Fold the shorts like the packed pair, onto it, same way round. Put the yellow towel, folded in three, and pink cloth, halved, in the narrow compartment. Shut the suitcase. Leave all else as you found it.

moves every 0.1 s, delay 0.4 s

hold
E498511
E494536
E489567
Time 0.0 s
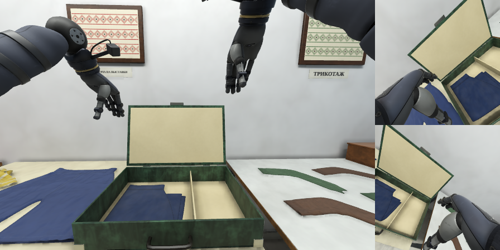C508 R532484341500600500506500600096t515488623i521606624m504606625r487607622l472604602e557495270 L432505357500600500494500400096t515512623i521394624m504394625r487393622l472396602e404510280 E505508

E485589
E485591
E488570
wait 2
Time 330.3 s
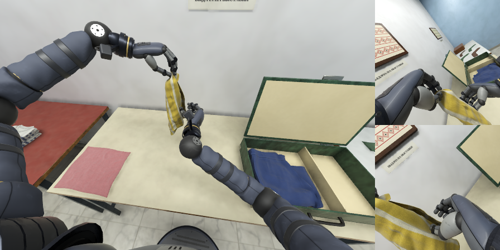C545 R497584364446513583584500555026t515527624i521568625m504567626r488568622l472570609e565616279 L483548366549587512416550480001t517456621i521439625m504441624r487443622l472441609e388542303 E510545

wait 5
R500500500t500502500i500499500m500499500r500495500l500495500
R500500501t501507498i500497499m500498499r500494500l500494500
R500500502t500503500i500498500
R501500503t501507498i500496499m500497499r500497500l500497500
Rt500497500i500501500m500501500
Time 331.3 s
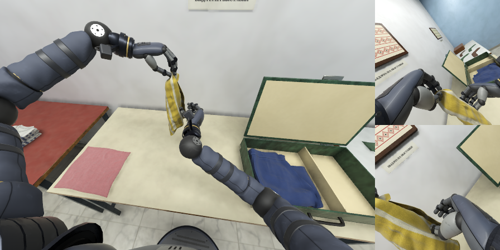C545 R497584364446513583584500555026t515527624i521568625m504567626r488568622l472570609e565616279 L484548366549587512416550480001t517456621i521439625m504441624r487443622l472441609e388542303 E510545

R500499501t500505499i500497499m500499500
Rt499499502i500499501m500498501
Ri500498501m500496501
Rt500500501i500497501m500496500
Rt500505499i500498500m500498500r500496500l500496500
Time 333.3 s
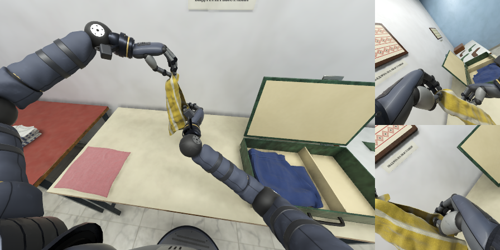C545 R497584365446513583584500555000t515544621i521557625m504555623r488554622l472556609e565616279 L484548366549587512416550480001t517456621i521439625m504441624r487443622l472441609e388542303 E510545

hold
Ri499490497r500499500
Rt501511496m500498500l500499500
Rm500498499
Rt501512495i499490496m500498499r500499500l500499500
Ri499489496m501497499l500499500
Rt501512495
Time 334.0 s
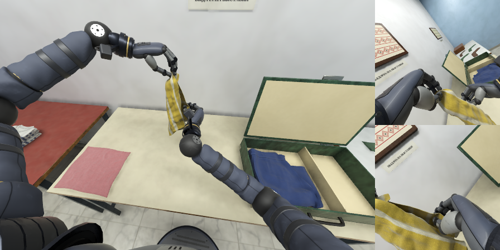C545 R497584365446513583584500555000t516545622i521557625m504554624r488552622l472554609e565616279 L484548366549587512416550480001t517456621i521439625m504441624r487443622l472441609e388542303 E510545

hold
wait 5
R504501500500498498500 L501501498
R506501500499497496500 L502503496
R508502499499496495500e518495502 L503505495500500501500
R509502499500495494500e520495502 L503505495499499501500
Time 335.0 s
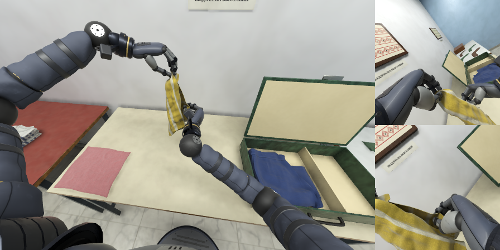C545 R497584365446513583584500555000t516545622i521557625m505554624r488552622l472553609e565616279 L484548366549587512416550480001t517456621i521439625m504441624r487443622l472441609e388542303 E510545

R509502500500495494500e520495500 L503505495499499501500
R509502500499494494500r500499500e519495499 L503505494
R510501500499494493500e521493499 L503505494500499501500
R510501499499494492500 L503506494
R510501499499493492500 L504506493500499501500
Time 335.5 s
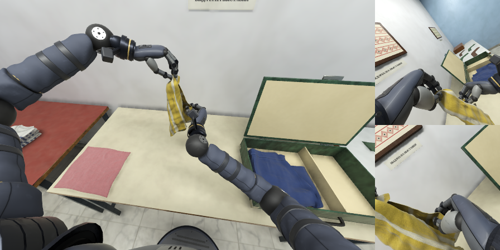C545 R500585365442518579580494560000t516545622i521557625m505554624r488551622l472553609e572614280 L484549364548587512416549479001t517456621i521439625m504441624r487443622l472441609e387543302 E510545

R511501500499493492500 L504507493500499501500
R511501500500493492500 L503507493500499502500
R511501499500493492500t502513495 L503507493
R511500499499493491500 L504507493499499501500
R511499500499492491500l500499500 L505508492499499501500
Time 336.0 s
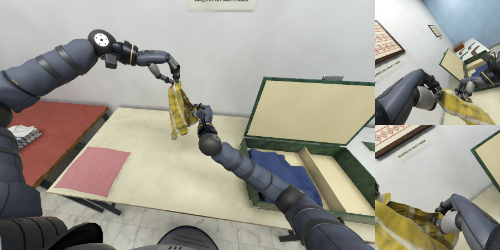C545 R505587364436528572571485569000t516545622i521557625m505554624r488551622l472553609e583611279 L486553361546588512415548477001t517456621i521439625m504441624r487443622l472441609e386543301 E510545

R511500499499492491500i500488496e526480501 L504508492499499501500
R512500499499492490500e525478500 L504508492500499502500
R511499499499492490500m500496498e523479499 L504508492500499502500
R511498499499491490500t501513494 L505508491499499501500
R510499499499491490500i498488495 L504509491499499501500
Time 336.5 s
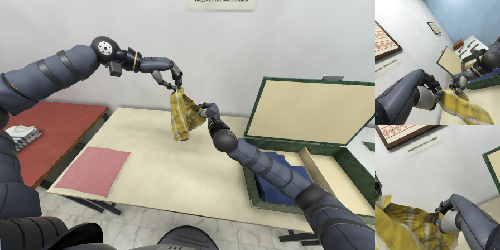C545 R511587364433538564559476577000t516545622i521557626m505555624r488551622l472553609e596604279 L488557357544589512414546475001t517456621i521439625m504441624r487443622l472441609e385543300 E510545

R510498499499492490500 L504508492500499502500
R510499499499492490500 L504508492500499502500
R510498498499491490500 L505508491499498501500
R509497498499491489500 L505508491499498501500e499495498
R509497498499491489500 L505508491500499502500
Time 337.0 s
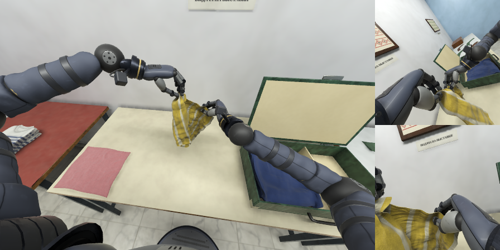C545 R517588363432553551539467586000t516545622i522557626m504554624r488551622l472552609e608592279 L490562353541590512414543473001t516456621i521439625m504441624r487443622l472441609e384543299 E510545

R508497498499491490500 L504509491500499502500
R507497498499492490500 L504509492
R507497498499492490500 L504509492499499501500
R507497497499492490500 L504509492499499502500
R506496497499491490500 L505508492500499502500
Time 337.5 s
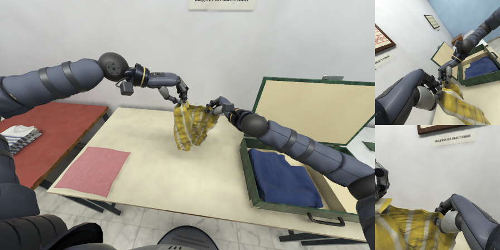C545 R522587362436565541519463591000t516546622i521557626m504554624r488551622l472552609e616579278 L492566348538592512413540470001t516456621i521439625m504441624r487443622l472441609e384541298 E510545

R506496497499491490500 L505508492500499501500
R506496497499492490500 L504507492499499501500
R505497497499493491500e502477501 L503507492499499501500t501490496
R503496496499493491500e500479502 L503508492500499501500
R503496496499492491500 L504508492500499502500
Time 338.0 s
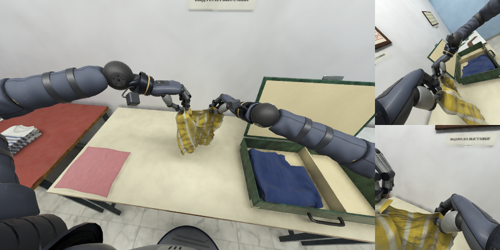C545 R526586360445579529495463593000t516546622i521557626m504555624r488551622l472552609e620566278 L495571344535593512413537468001t516456621i521439625m504441624r487443622l472441609e384540299 E510545

R503497496499492491500 L504507493500499502500r500501500
R504497497499493492500 L504507493499499501500l500501500
R503497497499494492500 L504506494499499501500
R502497497499494492500 L503506494500499501500
R501497496499494493500 L502506494500499501500
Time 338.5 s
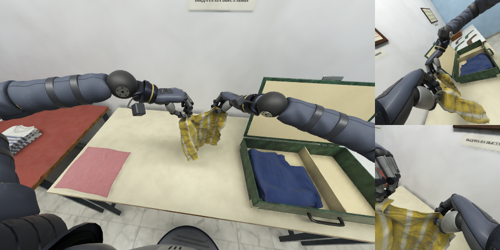C545 R529585358456588520475467591000t515546622i521557626m504555624r488551622l472552609e622556278 L497576339533594512413535466001t516456621i521439625m504441624r487443622l472441609e385539299 E510545

R501497496499494494500 L502506494500499501500
R501498496500495494500 L503506494500499501500e502496501
R502497497500495494500 L503505495
R501498497499496494500 L503503496500499501500
R501498498499497495500 L502503496
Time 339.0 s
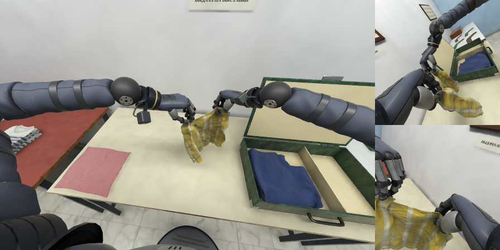C545 R531584357467593514461473588000t515546622i521557626m504555624r488551622l472552609e621550279 L499579336531594512413533464001t516456621i521439625m504441624r487444622l472442609e386539300 E510545

R500499499500498497500
L500501499
hold
hold
hold
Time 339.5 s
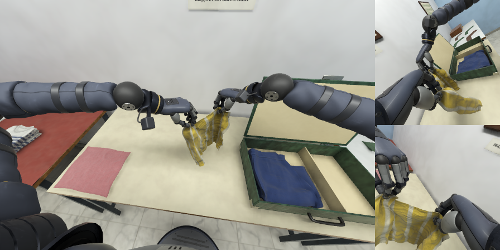C545 R532582355477597511450479584000t515546622i521557626m504555624r488551622l472552609e619547280 L500582334529595513413532463001t516456621i521439625m504441624r487444622l472442609e387538301 E510545

hold
hold
hold
hold
hold
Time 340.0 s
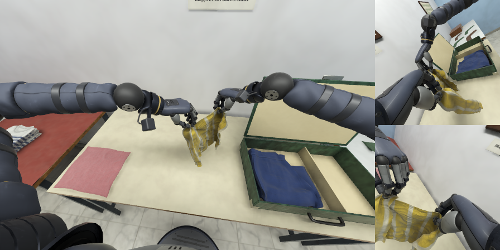C545 R532582354478597511449479584000t515546622i521557626m504555624r488551622l472552609e619547280 L500582333529595513413532463001t516456621i521439625m504441624r487444622l472442609e387538301 E510545

hold
hold
hold
hold
hold
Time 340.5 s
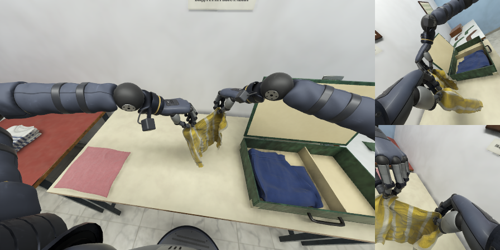C545 R532582354478597511449479584000t515546622i521557626m504555624r488551622l472552609e619547280 L500582333529595513413532463001t516456621i521439625m504441624r487444622l472442609e387538301 E510545

hold
hold
hold
hold
hold
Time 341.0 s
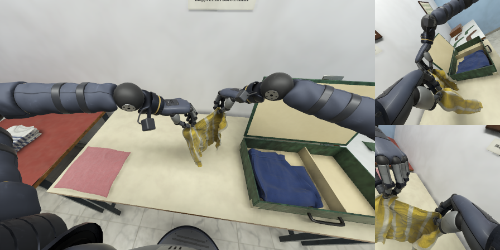C545 R532582354478597511449479584000t515546622i521557626m504555624r488551622l472552609e619547280 L500582333529595513413532463001t516456621i521439625m504441624r487444622l472442609e387538301 E510545

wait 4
L500501500
R500505500e500502499 L500505500e500505500
R500513500e500510499 L500513500e500513500
R500520500e501519499 L500520500e500520500
R500524500e501524499 L500525500e500523501
R500524500e501522500 L500524500e500522501
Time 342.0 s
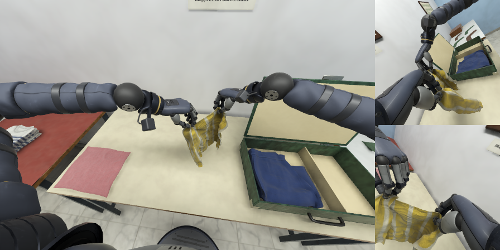C545 R532582354478597511449479584000t515546622i521557626m504555624r488551622l472552609e619547280 L500582333529595513413532463001t516456621i521439625m504441624r487444622l472442609e387538301 E510545

R500519500e500518500 L500519500e500518500
R500518500e500518499 L500519499e500518500
R500518499e500519500 L500518499e500519500
R500517500e500518499 L500517500e500518500
R501519500e500520500 L500519500e500519500
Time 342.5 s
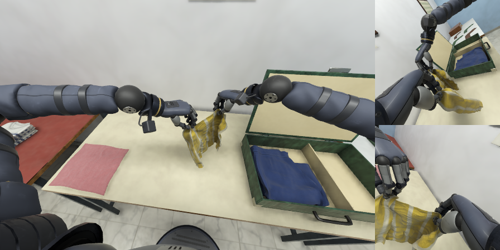C545 R532584354478597511449479584000t515546622i521557626m504555624r488551622l472552609e619547280 L500584333529595513413531463001t516456621i521439625m504441624r487444622l472442609e387539301 E510545

R500519500e500519500 L500518500e500519500
R500514500e500516500 L500513499e500516499
Re500509500 L500506499e500510499
hold
hold
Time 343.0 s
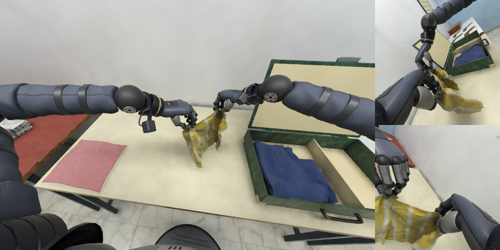C545 R532584354478597511449479584000t515546622i521557626m504555624r488551622l472552609e619547280 L500584334529595513413532463001t516456621i521439625m504441624r487444622l472442609e387539301 E510545

hold
hold
R500501500
hold
L499500500
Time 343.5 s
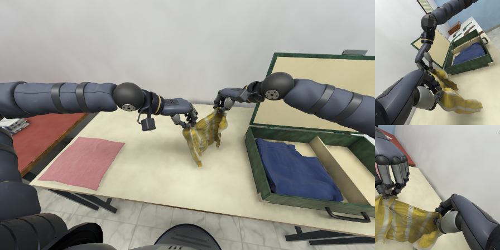C545 R532582354478597511449479584000t515546622i521557626m504555624r488551622l472552609e619546280 L501582333529595513413532463001t516456621i521439625m504441624r487444622l472442609e387538301 E510545

R502500498 L501500498499500501500
R506500494 L506501495499500502500
R510501490 L511501490499499503500
R514502487500500499500 L514501486499499503500
R516502485 L516501484499499503500
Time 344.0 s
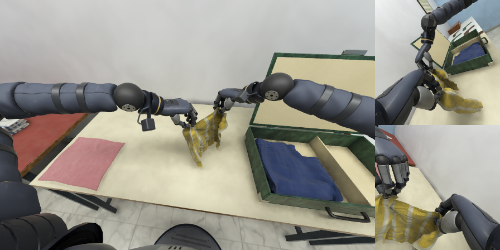C545 R532582354478597511449479584000t515546622i521557626m504555624r488551622l472552609e619546280 L500582333529595513413532463001t516456621i521439625m504441624r487444622l472442609e387538301 E510545

R517501483499499499500 L518501483498499503500
R518502483 L518502483498500503500
R518502483500500499500 L518503483499500503500
R516503484500500499500 L517502484499499503500e522491512
R514503486 L514502486499499503500e521490510
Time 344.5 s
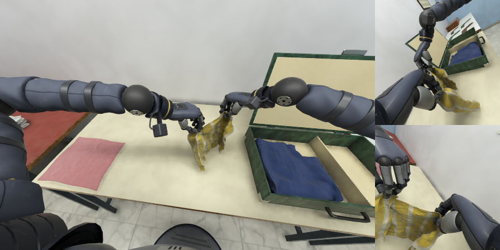C545 R539583348479597511449480583000t515546622i521557626m504555624r488551622l472552609e624547274 L507583327524597511412526460001t516456621i521439625m504441624r487444622l472442609e393536306 E510545

R511503489499500499500 L511503488499499503500
R508503492 L508503492498499503500
R504504496500500499500 L504505496
R500506501500500499500 L500506501499500501500
R496508505500500498500 L497508505
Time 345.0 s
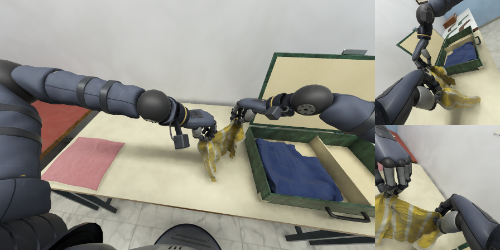C545 R548584340480597510448480583000t515546622i521557626m504555624r488551622l472552609e631548263 L516584319518598509411520459001t516456621i521439625m504441624r487444622l472442609e404531313 E510545

R493510509 L494510509
R492512512 L491513512
R491514515500500499500e492502516 L490515514
R490515515e491502517 L490515515
R490515515500500499500e490504517 L490515515
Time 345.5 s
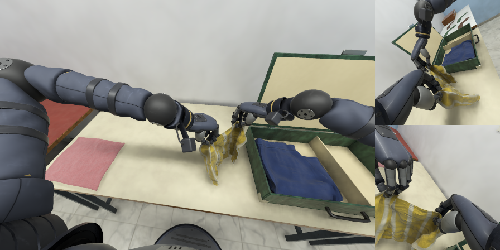C545 R548588339483598510448482583000t515546622i521557626m504555624r488551622l472552609e631549262 L517588319515599507411516458001t516456621i521439625m504441624r487444622l472442609e408532316 E510545

R490515515e489503517 L489516515
R490515515500500499500e489506517 L490515515
R490514516e489506516 L490515515
R490516516500500499500 L490516515
R489517516 L489517516
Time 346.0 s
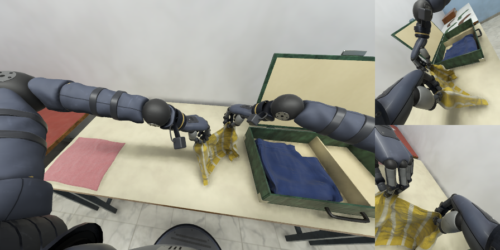C545 R543596347484598510447483583000t515546622i521557626m504555624r488551622l472552609e627551271 L511596326515599507411517458001t516456621i521439625m504441624r487444622l472442609e403537314 E510545

R489517517500500499500 L488517517
R488517518 L488517518
R488517518500500499500 L488517518
R488517518500500499500 L488517518e496503498
R488517519 L488518518e498502499
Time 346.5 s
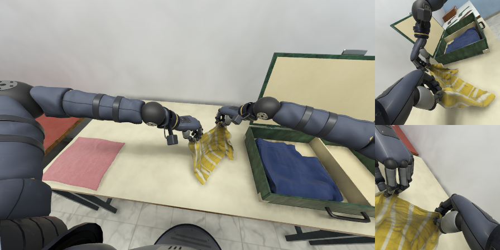C545 R538604355486599509447484583000t515546622i521557626m504555624r488551622l472552609e620554280 L506604334515599507411517458001t516456621i521439625m504441624r487444622l472442609e399542312 E510545

R488518518500500499500 L488517518
R489517518 L488517518
R488516518501500499500 L488517518
R488517517501500499500 L488518518
R488517518 L488518518
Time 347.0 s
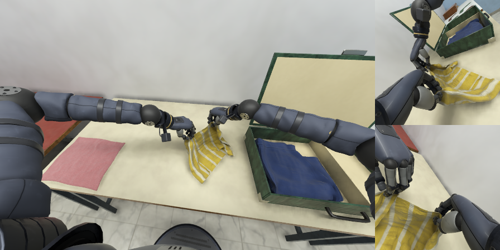C545 R531614366487599509446486583000t515546622i521557626m504555624r488551622l472552609e611559289 L499614345515599507411517458001t516456621i521439625m504441624r487444622l472442609e397545311 E510545

R488518519500500499500 L488518518
R488518519 L488518518
R488518518500500499500e476506512 L488518518
R489517518 L488517518
R489515518501500499500 L488516517
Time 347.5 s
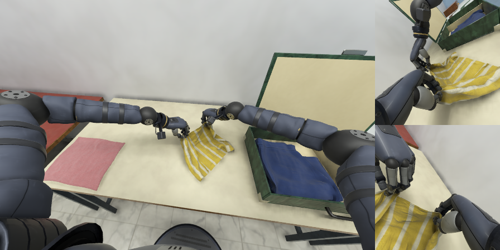C545 R525623375489599509446486583000t515546622i521557626m504555624r488551622l472552609e600564296 L493623354515599506411517458001t516456621i521439625m504441624r487444622l472442609e397548311 E510545

R489515516 L489515516
R490513514500500499500 L490514515
R492511513 L491512513
R492510512500500499500 L492510512
R493509511 L493509511
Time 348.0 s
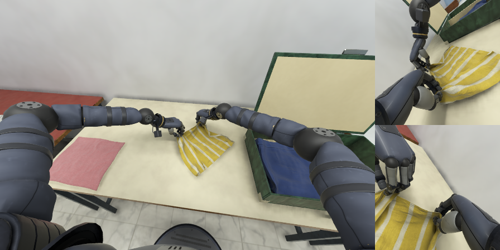C545 R518632385491599509445488583000t515546622i521557626m504555624r488551622l472552609e587569302 L486632364515599506411517458001t516456621i521439625m504441624r487444622l472442609e397556312 E510545

R493508510501500499500 L493508510
R494507509501500498500 L494507509
R495505508 L495506507
R497504506 L496504505
hold
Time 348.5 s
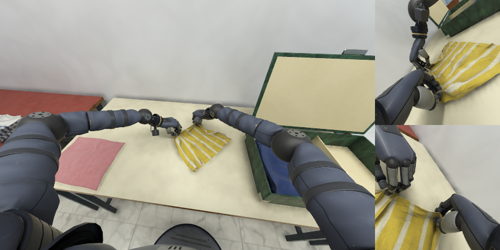C545 R513639392492599508445489583000t515546622i521557626m504555624r488551622l472552609e574574305 L482639371515599506411517458001t516456621i521439625m504441624r487444622l472442609e398564311 E510545

hold
hold
hold
R500500500 L500500500
R499500501t501508496i499490496m500497499r500501500l500501500
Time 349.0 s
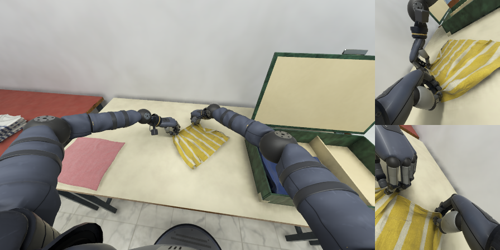C545 R511642396494599509445489583000t515546622i521557626m504555624r488551622l472552609e566576305 L479642374515599506411517458001t516456621i521439625m504441624r487444622l472442609e399568311 E510545

R499501501t500498500i500497498m500502500r500506500l500506500 Lt500495498i500507498m500502500r500499500l500499500
Rt500490502i500502499m500505501r500508500l500507500 Lt499506502i500501500m500498501r500495500l500495500
R499501501t500484503i500507500m500509501r500511500l500509500 Lt499513503i500498501m500496502r500493500l500493500
R498500502i500505501m500506501r500506500l500507500 L500500500t499515503i500496501m500494501r500493500l500493500
R497500503t500490501i500507500m500506500r500507500l500507500 Lt499512502i500494501m500494501r500494500l500493500
R496500504t500496500i500503500m500503500l500505500 Lt500505500i500497500m500497500r500497500l500497500
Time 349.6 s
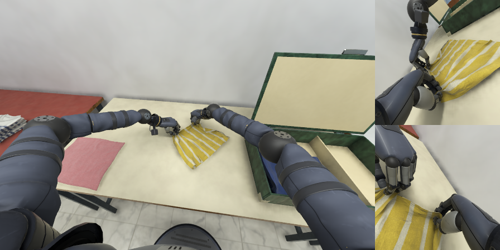C545 R511642396494599509445489583000t515546622i521557626m504555624r488552622l472554609e566576305 L479642374515599507411517458001t516456621i521439625m504441624r487444622l472442609e399568311 E510545

R495500506t500496500i500505500m500504500r500506500l500506500 Lt500505500i500495500m500495500r500495500l500495500
R493499507m500503500 Lt500502500i500498500m500498500r500497500l500498500
R494499506t500496500i500504500m500504500r500504500l500504500 L500498500t500504500i500496500m500496500r500496500l500496500
R496499504m500503500r500503500l500503500 L500495500t500503500r500497500e500494501
R498495503t500496500i500503500m500503500r500503500l500503500 L499491500t500503500i500497500m500497500r500497500l501497500e499492501
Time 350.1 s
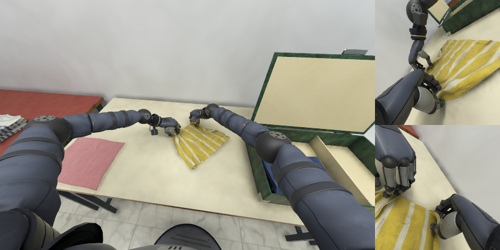C545 R510642397494599509445489583021t515529624i521564625m504565625r488564622l472566609e562577305 L479642375515599507411517458022t515472625i521435626m504434625r487434622l472432609e399568311 E510545

R499490501t500496500i500503500m500503500r500503500l500504500 L499488500t500503500i500497500m500497500r500497500l501497500e497492499
R500483501i500503500m500503500r500503500 L499486500e496493498
R500479501t500497500i500503500m500504500r500503500l500503500 L499485500t500503500i500498500m500498500r500498500l500498500e496490499
R500481500t500497500i500503500r500503500l500502500 L498486500t500502500
R501486500499501500500l500502500 L498487500t500502500i500498500m500498500r500498500l500498500
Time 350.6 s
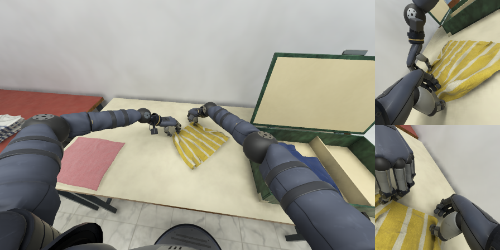C545 R507642400494599509445489583030t515525624i521569625m504569625r488570622l473572609e554577306 L479641375515599507411517458031t515476624i521430626m504430625r487429622l472428609e399566311 E510545

R500492498499506500500m500501500 L500489500
R501498497499510500500 L500493500
R502500498500507501500
R501500499
hold
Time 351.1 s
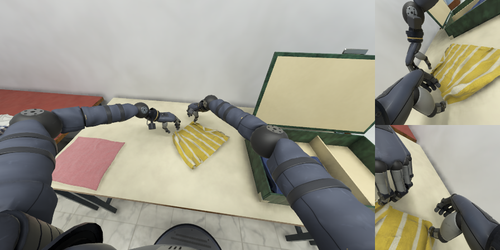C545 R507632400494599509445489583039t515520624i521574626m504574625r487575622l473576610e558571307 L478633375515599507411517458038t515480624i521427626m504427625r487426622l473425609e396561311 E510545

hold
R503500495499505499500t500499500i500501500r500501500l500501500 L502500501500499500500t500501500l500499500
R506501489499510500500m500501500 L505501503499498501500i500499500m500499500r500499500
R509501486500513500500 L507501504499497502500
R511502484499513500500t500499500i500501500m500501500r500501500l500501500 L509502504499497502500t501502500i500499500l500499500
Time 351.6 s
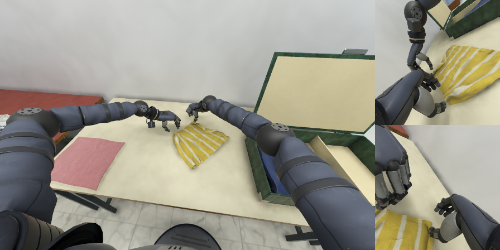C545 R507631400494599509454489588041t515519624i521574626m504575625r487575622l473577610e562570307 L478630375515599507411517458040t515480624i521426626m504426625r487425622l473423609e396560310 E510545

R512501482499513501500t500499500m500501500 L509503505499497501500
R512502480499513501500t500498500i500501500m500501500r500501500l500501500 L509502506500498501500i500499500m500499500r500499500l500498500
R513502479499512500500 L509502506500498501500t500501500l500499500
R514502478498512500500i500501500m500501500r500501500l500501500e516495497 L511502506499497501500i500499500m500499500r500498500l500499500
R515503477498513500500 L511503506499497501500
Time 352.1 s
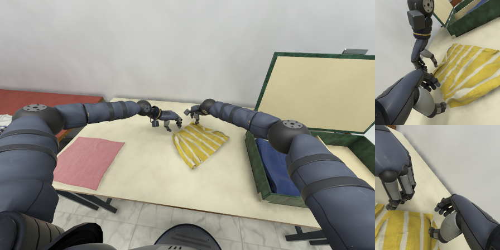C545 R510632395496600509467490594042t515518624i521575626m504576625r487576622l473578610e570566307 L480631376513599506412514455041t514481624i521425626m504425625r487424622l473423609e399559313 E510545

R515502477499513500500t500499500i500501500m500501500r500501500l500502500 L511503507499497501500t500501500i500499500m500499500l500499500
R514503476499512500500 L511504507499497502500
R514502477499512501500t500499500i500501500m500501500r500501500 L511503507t500502500i500498500m500498500r500499500l500499500
R515503477499513500500r500501500 L512503507500498501500t500501500l500499500
R515502477499513500500t500499500i500501500m500501500r500501500e512499495 L511503507499497501500t500501500l500498500
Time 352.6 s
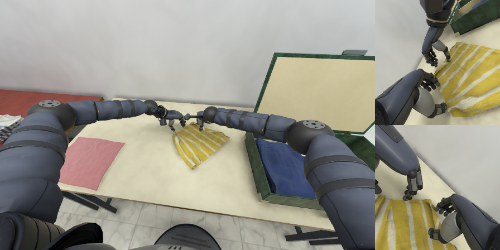C545 R519634383498600508493492599045t515517624i521577626m504577625r487577622l473579610e582564305 L486633380511599505414512450044t515483624i521424626m504424625r487422622l473421609e406558317 E510545

R514502477499512500500r500501500 L510502507499497501500t500501500l500499500
R514502478498512500500t500499500i500501500m500501500r500501500l500501500 L510503506499497501500i500499500r500499500l500499500
R513503480498512500500r500501500 L510502506499497502500t500501500
R512502481499512500500t500499500i500502500m500501500r500501500l500501500 L509502505499497502500t500501500i500499500m501499500r500498500l500499500
R511502483499512500500 L508502505t500501500
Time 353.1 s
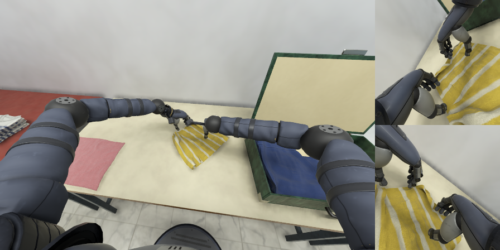C545 R527635370499600508517493598048t515516624i521578626m504578625r487579622l473581610e590565301 L492635384508600503417509445048t515484624i521422626m503421626r487422622l473419609e414558321 E510545

R510502485499513500500t500498500m500501500r500501500l500501500 L507502505500498501500t500502500i500499500m500498500l500499500
R507502487499513500500e500500500 L506502504499497501500t500501500
R506501489499511500500 L505501503499497501500
R503500494499507500500
hold
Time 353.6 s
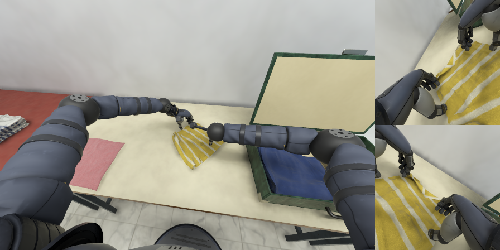C545 R534636359500600506539495592050t514515624i521580625m504579625r487580622l473582610e595567299 L497636387506600502419506441050t515485624i521421626m504421626r487420622l472418609e421558323 E510545

R500500500 L500500500
hold
R500501500 L500501500
R500505500 L500505500
R500509500 L500509500e504502501
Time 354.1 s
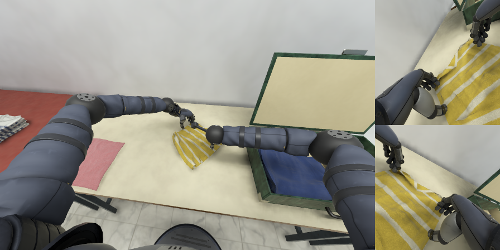C545 R537637354500600505554496584052t514513624i521580625m504580625r487580622l473583610e594568299 L499637388504600501421504438052t515486624i521420626m504419626r487420622l472418609e424557325 E510545

R500511500 L500511500e505502501
R500512500 L501511500e503506500
R500511500 L500512499
R500510500 L500510500
R500508500 L500507501
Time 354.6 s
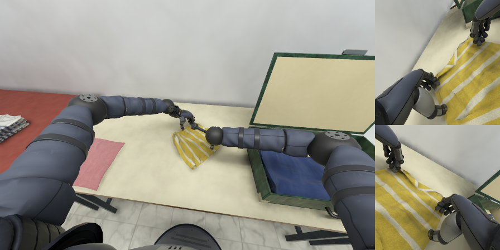C545 R537639354500600505554496584052t514513624i521580625m504580625r487580622l473583610e594569299 L499640388504600501421504438052t515486624i521420626m504419626r487420622l472418609e425558325 E510545

R500507500 L500506500
Rt501500500 L500506499
Rt501501500i499499500r500497500l500497500 Lt500499500i500501500m500501500r501503500l500503500
R500505500500500499500t501506500i499496500m500498500r500494500l500494500 Lt501493500i500504500m500502500r501506500l500506500
Rt501512499i500493499m500496499 L499506500500500499500t501487499i500507499m500504499
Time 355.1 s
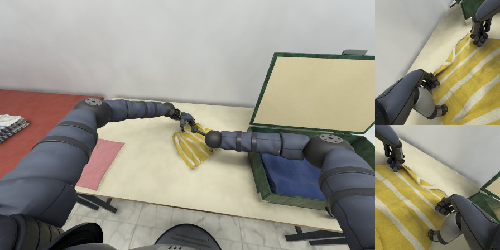C545 R537644355500600505554496584052t514513624i521580625m504580625r487580622l473583610e593572299 L499644389504600501421504438052t515487624i521420626m504419626r487419622l472418609e427562325 E510545

R501505500501500498500t502520497i500490499m500494499r500496500 L499506500501500499500t502479497i500510499m500506499r500504500l500504500
R501505501502500498500t502520497i500491499m500494499r500497500l500497500 L500506500501500498500t502479496i500510498m500507499r500504500l500503500
Rt501515497i500492499m500494499r500495500l500495500 L500506500501500498500t501485497i500508499m500507499r500505500l500505500
R501503501501500499500t500506499m500494499r500494500l500493500 Lt500496500r500506500l500506500
R500502500502500499500t500499501m500496500r500494500l500494500 L499503499501500499500t500503501m500504500r500506500l500506500
